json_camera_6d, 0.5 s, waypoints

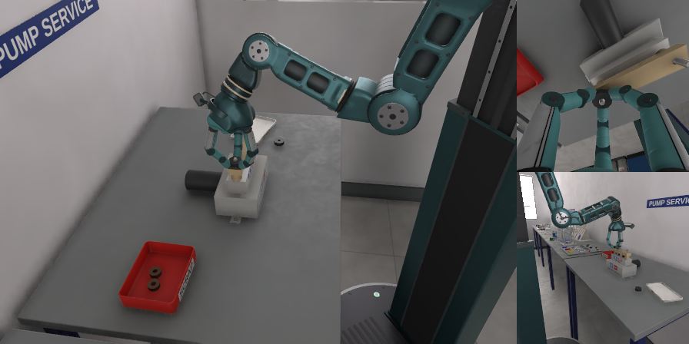R -50 -27 908, 4 79 62, 93 -26 27, 21, tips 0 -19 151, 15 9 152, -16 9 151. Base. Camera 687, -3 -78 -62
{"arm": {"position": [-0.050, -0.027, 0.908], "rotation": [-0.367, -0.563, 0.741, 0.929, -0.256, 0.266], "gripper": 0.021, "thumb": [0.000, -0.019, 0.151], "index": [0.015, 0.009, 0.152], "middle": [-0.016, 0.009, 0.151]}, "base": [0.000, 0.000, 0.000]}

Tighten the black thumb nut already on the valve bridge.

{"arm": {"position": [-0.051, -0.027, 0.907], "rotation": [0.022, -0.625, 0.780, 0.999, -0.011, -0.037], "gripper": 0.041, "thumb": [0.000, 0.021, 0.120], "index": [-0.030, -0.017, 0.104], "middle": [0.027, -0.017, 0.105]}, "base": [0.000, 0.000, 0.000]}
